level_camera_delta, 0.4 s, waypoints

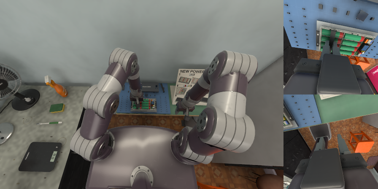R 265 722 278, 0 100 0, 100 0 -3, 44. L -35 787 383, 0 100 0, 100 0 -3, 13. Base. Camera 1723, 0 86 50, 100 0 0

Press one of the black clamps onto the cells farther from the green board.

R499500500500500500500 L501503500500500500515 B500501500
